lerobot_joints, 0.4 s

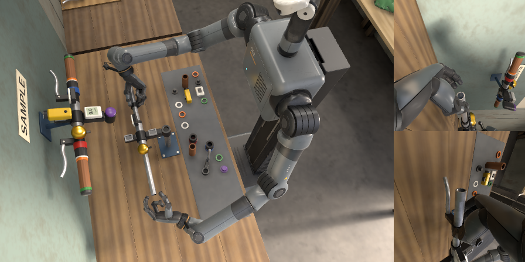R joints 32 27 -11 82 71 -108 164, 590 -163 1024, 26 82 -51, -73 -17 -66, 25, tips 16 26 123, 25 68 124, 6 67 124, -13 40 62. L joints 8 26 7 64 135 -62 11, 586 273 1018, 20 -86 46, -95 -5 32, 45, tips 17 -16 123, 26 -77 125, 6 -77 124, -13 -40 66. Torso joints 818. Base. Camera 520 540 2210, -13 -39 -91, -97 25 3
{"right_j1.pos": 32.0, "right_j2.pos": 26.7, "right_j3.pos": -11.3, "right_j4.pos": 81.5, "right_j5.pos": 71.5, "right_j6.pos": -107.9, "right_j7.pos": 163.8, "right_grip.pos": 26, "right_thumb_x.pos": 16.0, "right_thumb_y.pos": 26.4, "right_thumb_z.pos": 123.1, "right_index_x.pos": 25.4, "right_index_y.pos": 67.8, "right_index_z.pos": 124.0, "right_middle_x.pos": 5.6, "right_middle_y.pos": 67.2, "right_middle_z.pos": 124.2, "right_ring_x.pos": -13.2, "right_ring_y.pos": 40.5, "right_ring_z.pos": 61.7, "left_j1.pos": 7.7, "left_j2.pos": 25.9, "left_j3.pos": 7.3, "left_j4.pos": 63.9, "left_j5.pos": 134.8, "left_j6.pos": -61.8, "left_j7.pos": 11.5, "left_grip.pos": 47, "left_thumb_x.pos": 16.8, "left_thumb_y.pos": -15.7, "left_thumb_z.pos": 123.5, "left_index_x.pos": 26.3, "left_index_y.pos": -77.2, "left_index_z.pos": 124.6, "left_middle_x.pos": 5.6, "left_middle_y.pos": -77.4, "left_middle_z.pos": 124.4, "left_ring_x.pos": -13.1, "left_ring_y.pos": -39.9, "left_ring_z.pos": 66.5, "t1.pos": 818.2, "forward.pos": 0.0, "left.pos": 0.0, "turn_left.pos": 0.0}

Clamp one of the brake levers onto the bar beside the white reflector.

{"right_j1.pos": 28.7, "right_j2.pos": 26.7, "right_j3.pos": -11.3, "right_j4.pos": 86.5, "right_j5.pos": 69.3, "right_j6.pos": -104.1, "right_j7.pos": 162.2, "right_grip.pos": 12, "right_thumb_x.pos": 18.3, "right_thumb_y.pos": 33.8, "right_thumb_z.pos": 122.3, "right_index_x.pos": 25.4, "right_index_y.pos": 66.8, "right_index_z.pos": 124.1, "right_middle_x.pos": 5.6, "right_middle_y.pos": 63.4, "right_middle_z.pos": 123.4, "right_ring_x.pos": -13.3, "right_ring_y.pos": 41.5, "right_ring_z.pos": 57.0, "left_j1.pos": 7.9, "left_j2.pos": 25.9, "left_j3.pos": 7.4, "left_j4.pos": 63.6, "left_j5.pos": 134.8, "left_j6.pos": -61.9, "left_j7.pos": 11.4, "left_grip.pos": 47, "left_thumb_x.pos": 16.5, "left_thumb_y.pos": -15.4, "left_thumb_z.pos": 123.1, "left_index_x.pos": 26.4, "left_index_y.pos": -77.2, "left_index_z.pos": 124.7, "left_middle_x.pos": 5.6, "left_middle_y.pos": -78.2, "left_middle_z.pos": 124.3, "left_ring_x.pos": -13.2, "left_ring_y.pos": -39.9, "left_ring_z.pos": 66.6, "t1.pos": 818.1, "forward.pos": 0.0, "left.pos": 0.0, "turn_left.pos": 0.0}
